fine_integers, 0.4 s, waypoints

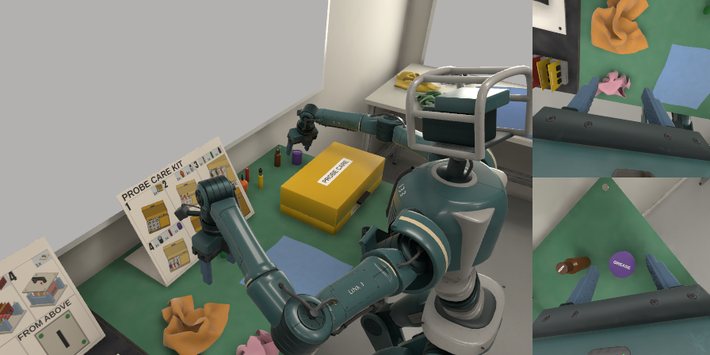R 688 -377 866, 32 -17 -93, -47 -88 0, 76. L 380 441 1048, 1 1 -100, 0 -100 -1, 69. Base. Camera -109 932 1753, 49 -67 -56, -81 -59 0
68818,-37650,86571,29117,-7326,5399,7593,38009,44054,104793,-31349,-67,-179,6950,0,0,0

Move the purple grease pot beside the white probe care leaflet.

68810,-37686,84671,29100,-7341,5391,6993,38001,44063,104790,-31349,-68,-180,6950,-1,2,0
